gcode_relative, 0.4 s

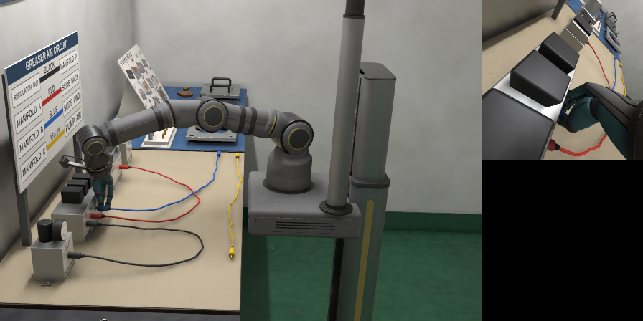R 573 169 871, 7 24 -97, -22 -94 -25, 7, tips 6 35 102, 21 53 106, 6 55 106. Base. Camera 195 1597 1558, 0 -94 -35, -100 -1 3

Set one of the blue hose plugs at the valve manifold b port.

G91 G1 X-9.7 Y-1.2 Z-1.9 A0.0 B0.0 C0.0 S0.0
